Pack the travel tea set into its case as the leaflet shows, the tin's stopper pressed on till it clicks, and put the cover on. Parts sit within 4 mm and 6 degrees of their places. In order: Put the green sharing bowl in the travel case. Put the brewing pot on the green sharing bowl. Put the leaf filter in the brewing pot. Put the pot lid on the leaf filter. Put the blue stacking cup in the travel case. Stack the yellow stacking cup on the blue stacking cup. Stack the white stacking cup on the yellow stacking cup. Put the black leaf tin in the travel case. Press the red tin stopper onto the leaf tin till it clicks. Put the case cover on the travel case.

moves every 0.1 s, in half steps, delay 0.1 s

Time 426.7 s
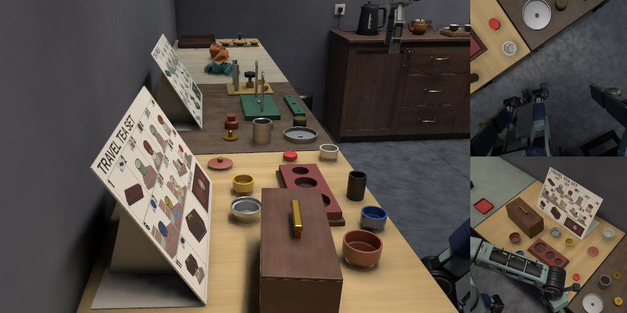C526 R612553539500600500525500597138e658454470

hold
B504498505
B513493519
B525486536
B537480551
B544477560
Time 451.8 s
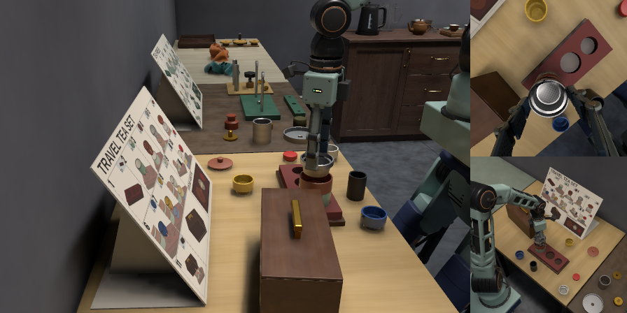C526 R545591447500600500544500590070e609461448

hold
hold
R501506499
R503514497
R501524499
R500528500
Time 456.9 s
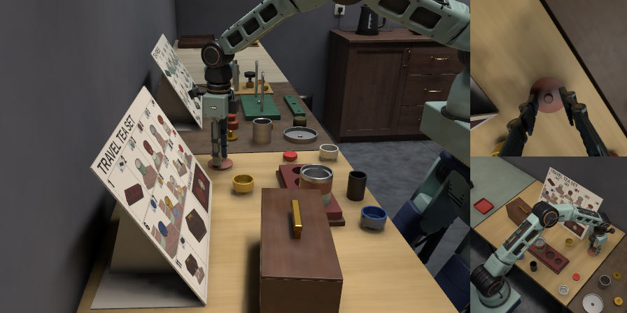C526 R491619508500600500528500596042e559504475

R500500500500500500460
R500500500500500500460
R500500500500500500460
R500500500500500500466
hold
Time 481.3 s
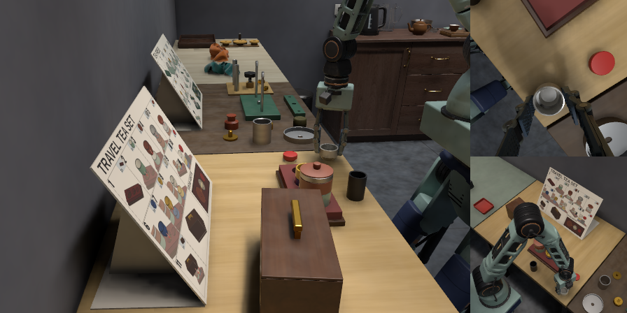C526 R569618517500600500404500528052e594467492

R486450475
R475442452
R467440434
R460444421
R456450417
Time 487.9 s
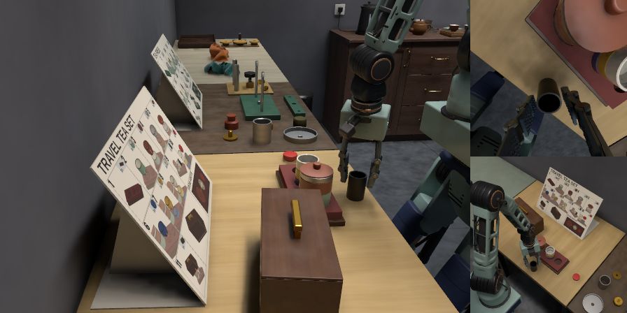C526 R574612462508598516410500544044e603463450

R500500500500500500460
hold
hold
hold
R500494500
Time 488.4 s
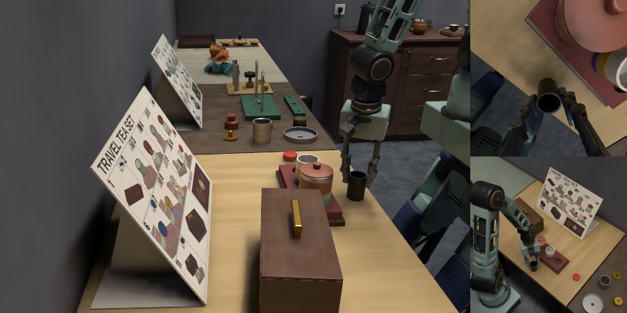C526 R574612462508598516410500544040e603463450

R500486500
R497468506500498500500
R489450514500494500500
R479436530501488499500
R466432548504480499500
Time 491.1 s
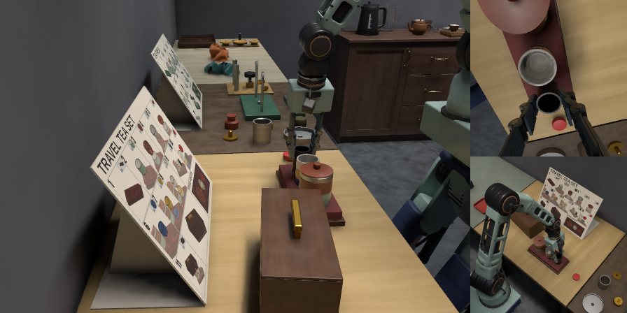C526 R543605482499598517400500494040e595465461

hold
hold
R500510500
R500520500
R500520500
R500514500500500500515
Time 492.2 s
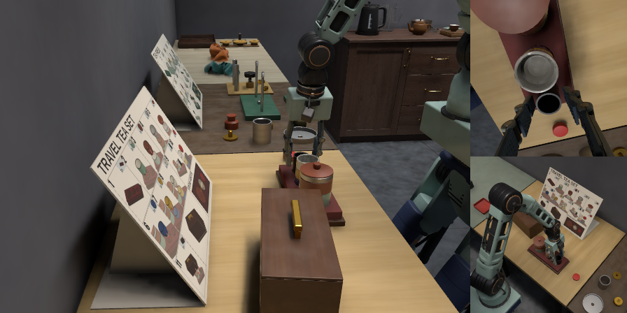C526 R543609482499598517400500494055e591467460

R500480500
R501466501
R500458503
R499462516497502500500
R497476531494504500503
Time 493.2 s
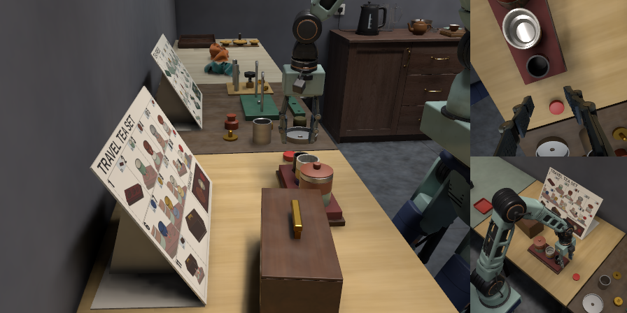C526 R542601499500600509400500502060e595464473

R494538574490512501500
R496540552493508501500
R497538531496504501500
R500530514
R501518504
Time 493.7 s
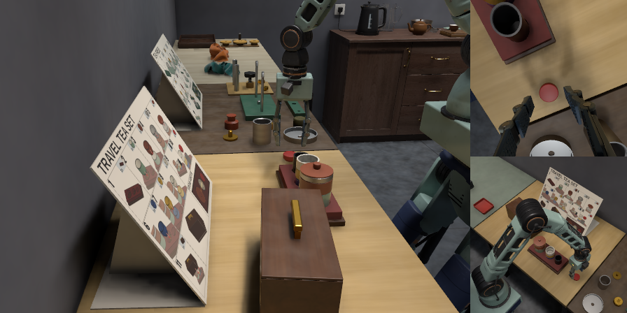C526 R541611516501600499400501510060e586472488

R500508500
hold
hold
hold
R501508499
R500518497
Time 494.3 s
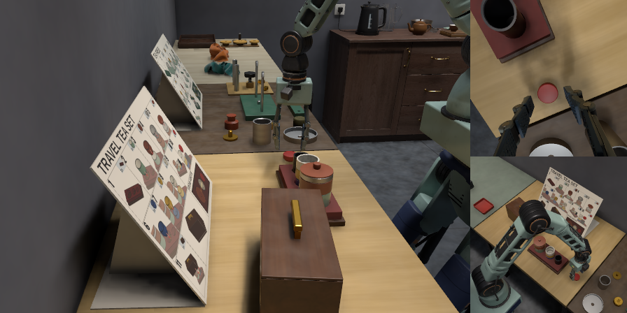C526 R541614517500600500401500510060e585473489

R500526497
R500526500
R503520500
R500510500
hold
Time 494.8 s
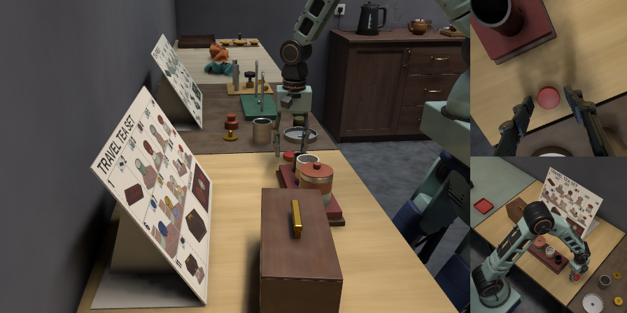C526 R541620517500600500401500510060e582476491

hold
R500500500500500500460
R500500500500500500460
R500500500500500500460
R500500500500500500460
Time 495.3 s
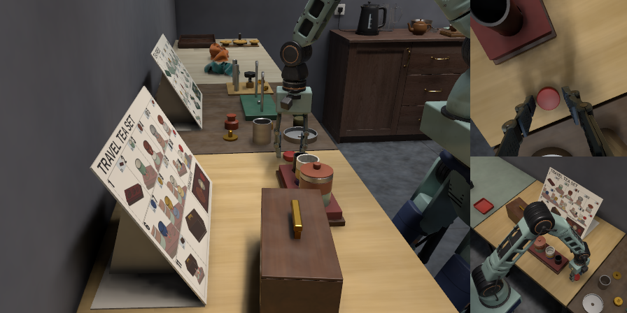C526 R541620517500600500401500510047e581477491

R500500500500500500490
R500500500500500500490
R500498500500500500490
R500492500
R501482499
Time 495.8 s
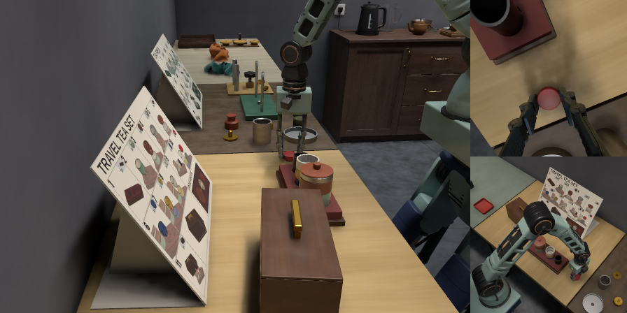C526 R541620517500600500401500510039e581477491

R501464493
R500450483
R503436466
R504430451
R503430438
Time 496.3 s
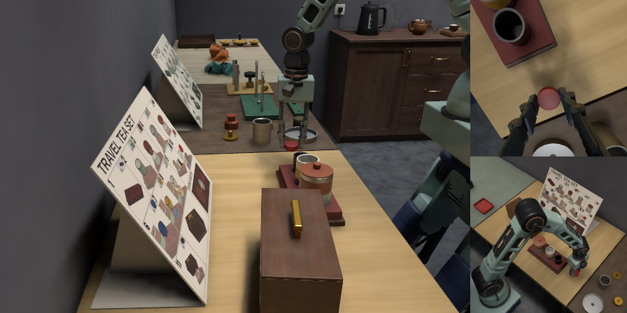C526 R542609513500600500401500510039e589470486

R503434429
R504448425
R504462422
R504484425e518488465
R504504436
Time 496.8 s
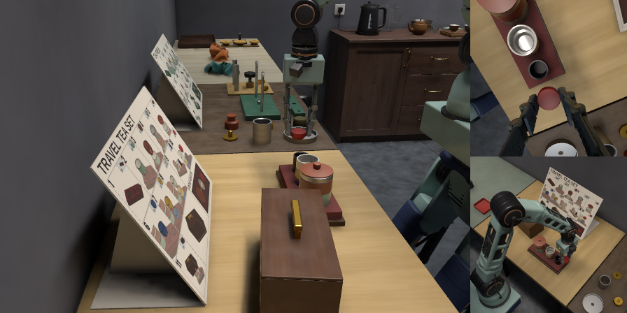C526 R543593493500600500401500511039e602461475

R500520458
R500528477
R501526490
R500518497
R500508500
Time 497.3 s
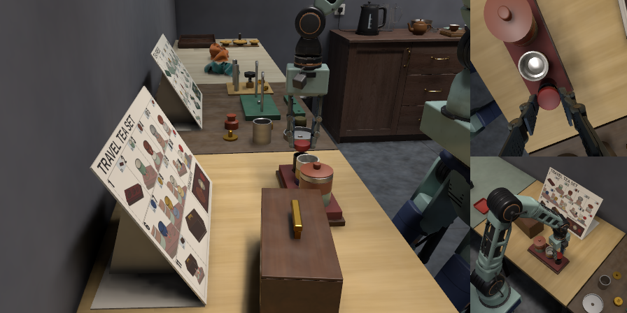C526 R543598483500600500401500511039e599461470

hold
R500500500
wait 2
R500504500
R501508499
R503514500
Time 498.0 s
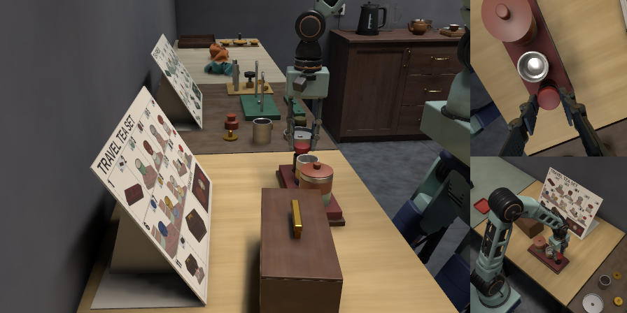C526 R543599483500600500401500510039e598462470

R501518501
R500520500
R500520500
R500518500
R500522500
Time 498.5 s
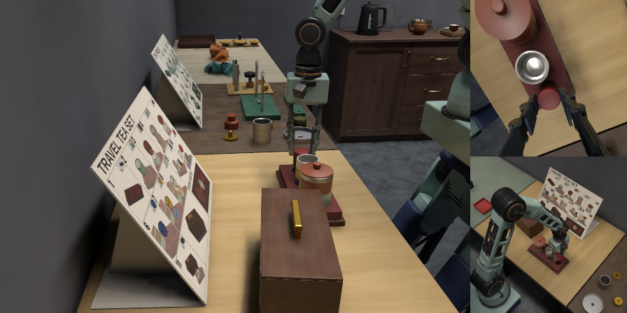C526 R543602483500600500401500510039e596463471

R500522500
hold
R500514500
R500506500
R500498500
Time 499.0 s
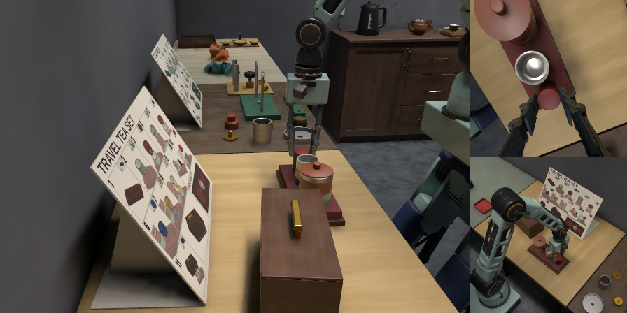C526 R543603483500600500401500510039e596463471

R500492500
hold
R500494500
R500498500
hold
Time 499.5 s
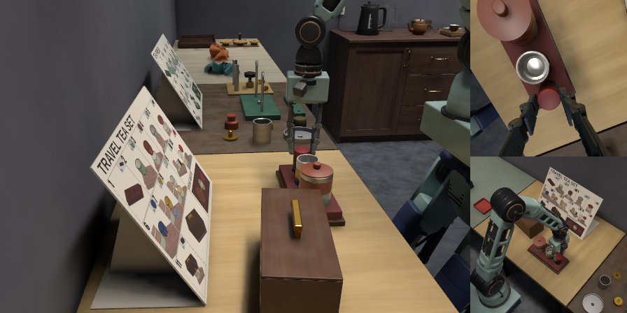C526 R543601483500600500401500510039e597463471

hold
R500504500
R500508500
hold
R500504500500500500515
hold
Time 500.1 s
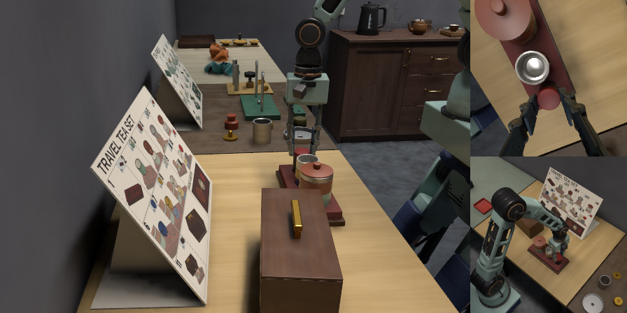C526 R543603483500600500401500510039e596463471

hold
hold
R500498500
R500490500
R500478500
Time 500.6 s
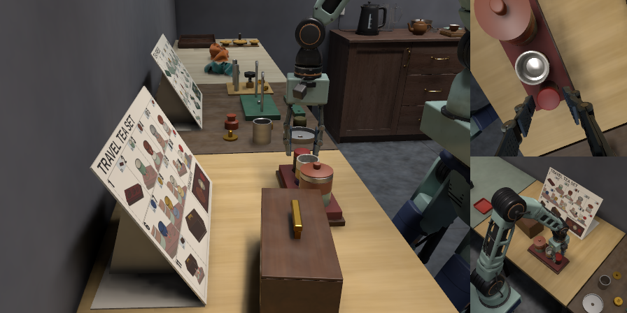C526 R543603483500600500401500510055e596463471

R499464490
R494452477
R490448453
R486448429500500500495
R482452411500498500500
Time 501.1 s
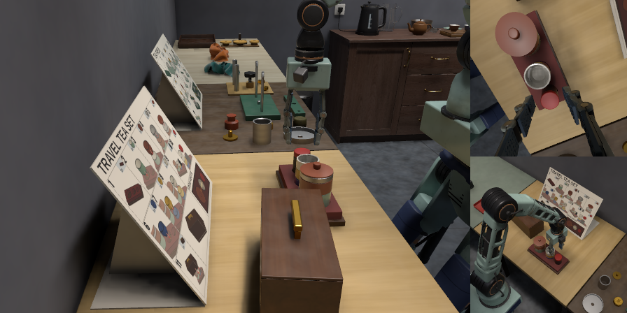C526 R542591475500600500401500511054e603460469

R480458404500498500493
R480466398
R482472400499498499496
R482476400
R480480398
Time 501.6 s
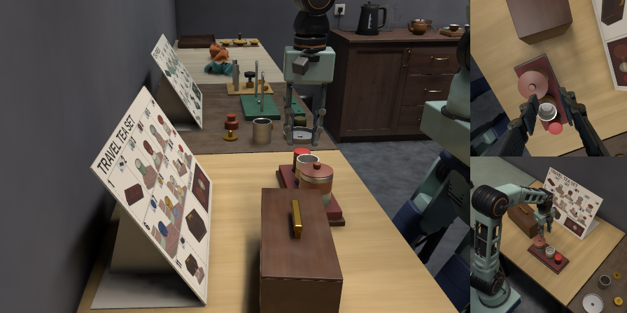C526 R537581451500600500400500509040e607459461

R480484395
R479486394500498500500e483518455
R480486395
R482488397499500501497
R480492395
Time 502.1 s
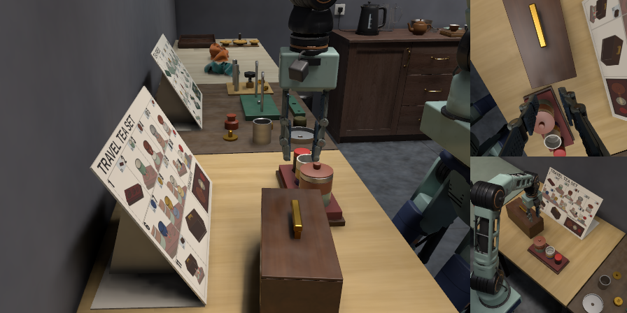C526 R531576420500600501400500508040e602463450

R482496400497498500500
R483502404
R484510417
R487520436
R491526458
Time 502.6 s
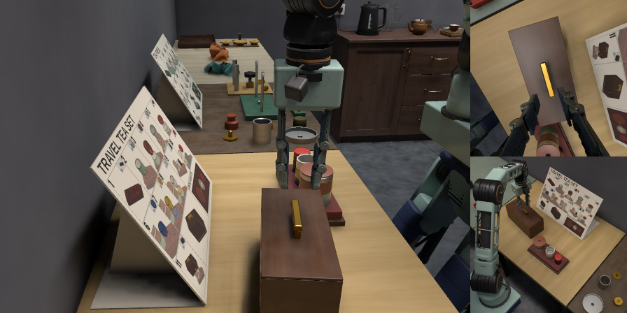C526 R526576396500600500400500507037e595472438

R496524479
R497518494
hold
hold
R500500500
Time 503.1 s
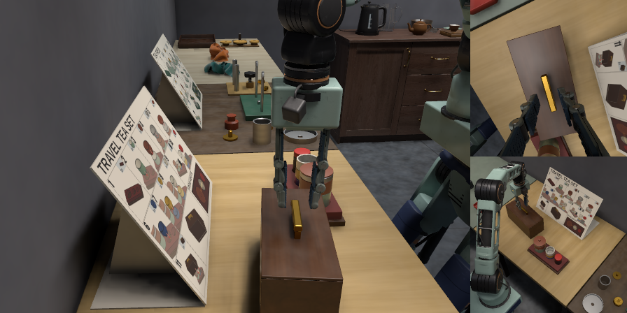C526 R525582390500600500400500507037e592476435

hold
R500502500
R500508503
R500516506
R500526506
R500532503
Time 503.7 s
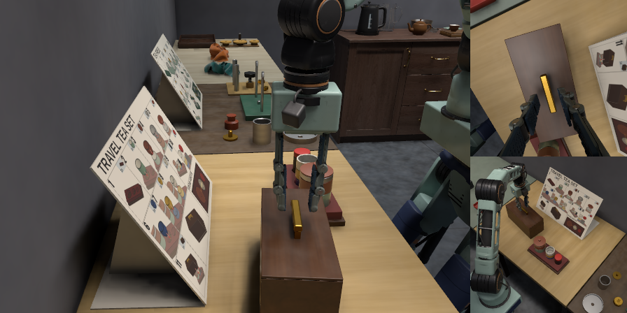C526 R525584391500600499400500507037e591476435

R500528500
R500520500
R500512500
hold
hold
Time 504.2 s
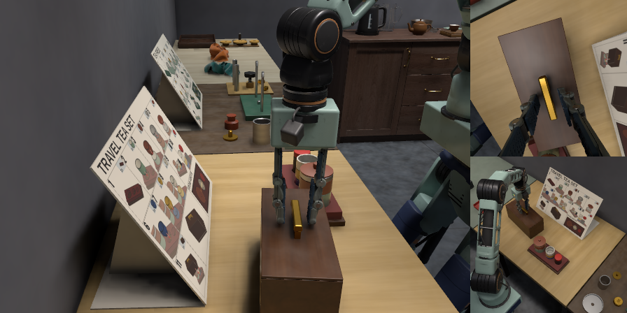C526 R525590391500600499400500507037e590478434

R500500500500498500463
hold
hold
hold
hold
hold
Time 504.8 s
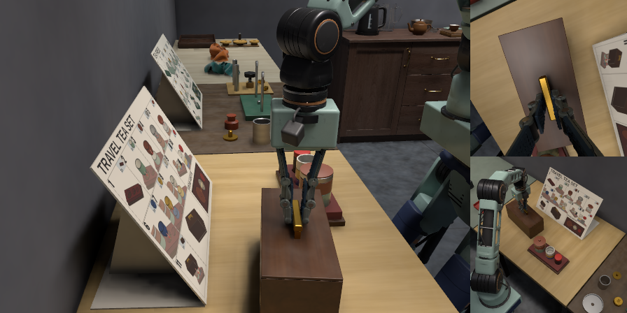C526 R525590391500600499400500506013e590478434

hold
hold
R500498500
R500490500
R500476500
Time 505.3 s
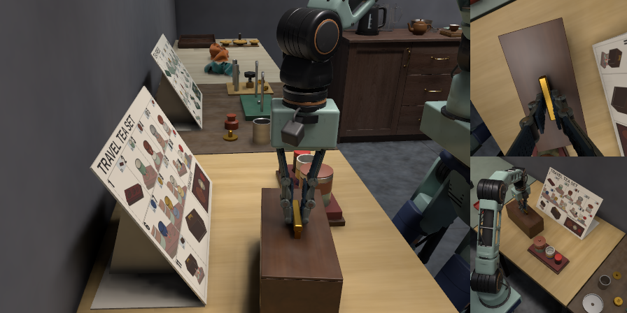C526 R525590391500600500400500507013e590478434

R503450503500502500500
R506428508499502501500
R511410517
R517400525497502500500
R520398534496502499500e545458537
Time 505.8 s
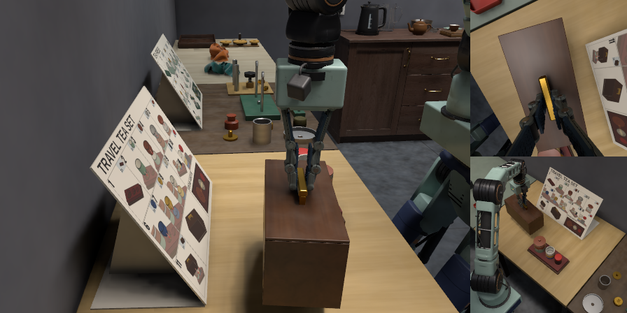C526 R527573394499600499400500507013e595472438

R521400547
R521416566500498500500
R521434583503496500500
R523452596504496499500
R523464602504494499500
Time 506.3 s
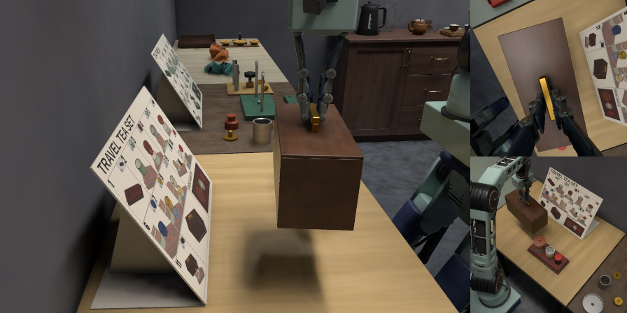C526 R532552408500600497400500507013e608461450

R523478607504494499500
R523486610503494500500
R523494610503492500500
R523498607501492499500
R521506603501494499500
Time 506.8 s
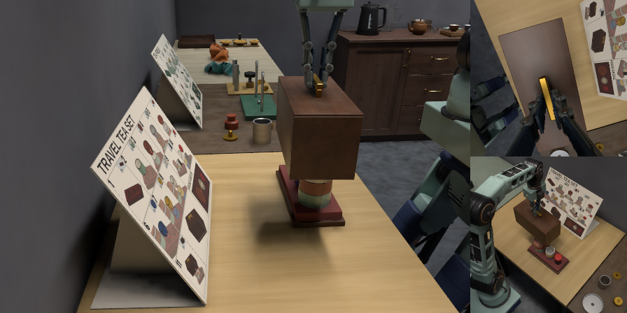C526 R539546438500600499400500500013e620454463

R521514598503494500500
R520522582503494500500
R513530561
R506550534
R501570510
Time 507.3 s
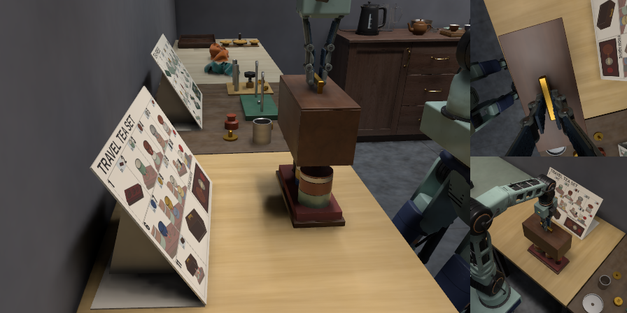C526 R544553462500600500400500495013e627453469

R501584501
R501584499
R501572499
R501556499
R500536500
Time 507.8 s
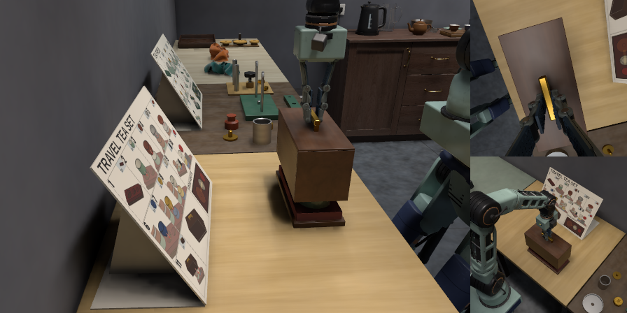C526 R544574463500600500400500495013e618455467

R501522501
R501510501
hold
hold
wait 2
R500498503497498500500
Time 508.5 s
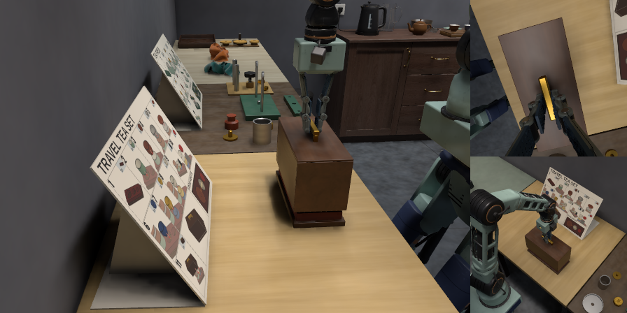C526 R544579463500600500400500495013e614456466

R500502506
R501508504
R500514500
R500514500
R500512500
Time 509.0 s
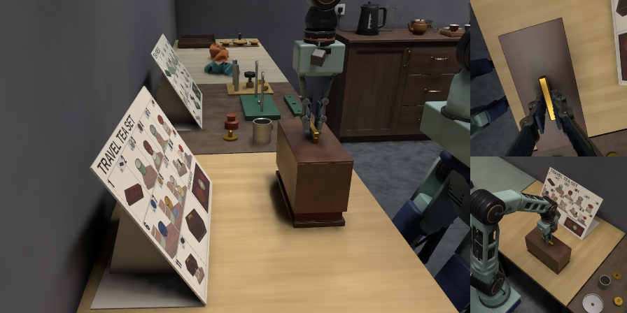C526 R544581464500600499400500494013e613456466

hold
R500500500
hold
hold
R500506500
R500514500
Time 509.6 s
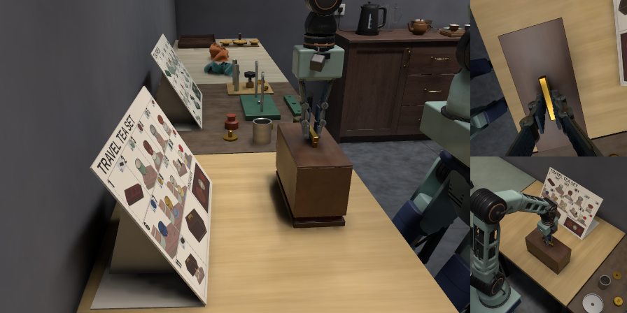C526 R544583464500600499400500494013e612457466

R500516500e487504490
R501512499
R501508499
R501504501500500500514
hold
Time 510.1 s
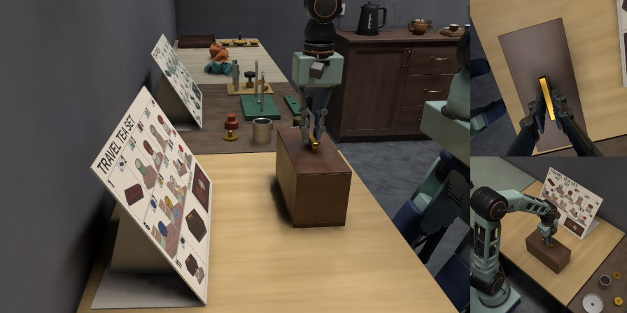C526 R544586463500600499400500494013e609457464

hold
hold
R500498500500500500505
R500492500
R500480500500500500514
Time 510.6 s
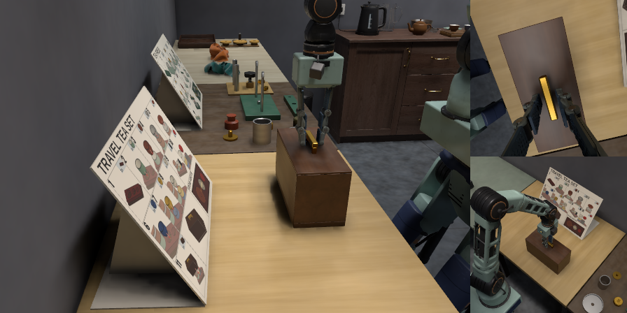C526 R544587464500600499400500494032e609457464

R500460500
R500444500500500500527
R500432500
R500428500499500499524
R500436500
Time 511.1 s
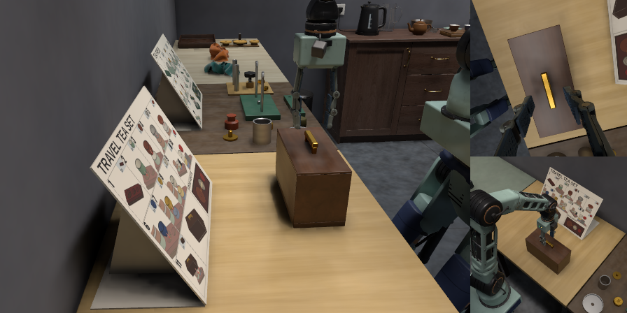C526 R544575464500600499400500494064e617455466

R500450500501500499504
R499466499
R500480500
R499492501
hold
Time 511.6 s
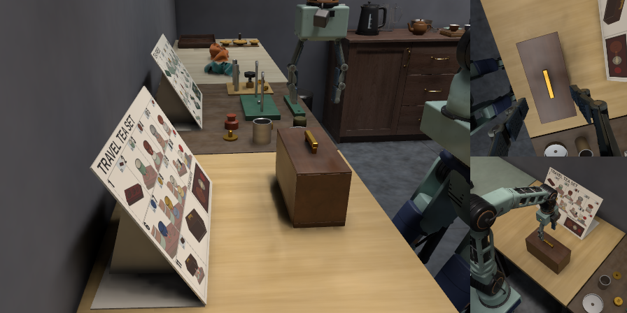C526 R544563463500600499400500494080e623453468

R500500500
hold
hold
hold
hold
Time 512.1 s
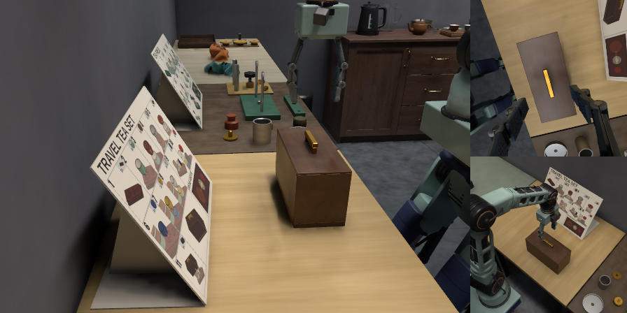C526 R544562464500600499400500494080e623453468

hold
hold
hold
hold
